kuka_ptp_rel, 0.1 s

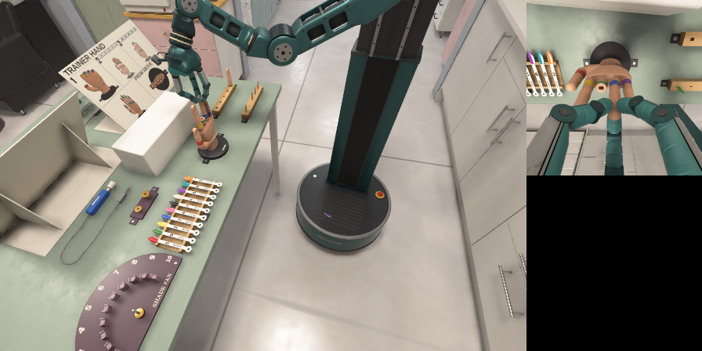R joints 64 58 68 27 -97 151, 385 -492 1079, -1 9 -100, -92 38 4, 7, tips 0 -11 152, 10 6 152, -11 6 153. Torso joints 705. Base. Camera 922 9 1556, -54 -30 -79, -41 91 -7

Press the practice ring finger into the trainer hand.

PTP_REL {A1 -0.01, A2 0.03, A3 -0.11, A4 -0.01, A5 0.06, A6 -0.02}
GRIP(8.9)
SET_index({index_x 0.4, index_y 1.3, index_z 0.2})
SET_middle({middle_x -0.2, middle_y 1.1, middle_z 0.1})
